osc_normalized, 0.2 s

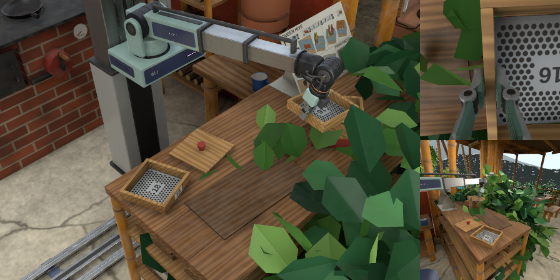R 772 114 1003, -32 2 -95, 13 99 -2, 11. Base. Camera 1552 -1043 2082, -56 50 -66, 69 72 -4

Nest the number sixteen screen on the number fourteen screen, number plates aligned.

[0.029, 0.142, 0.004, 0.001, 0.002, 0.218, 1.00, 0.000, 0.000, 0.000]
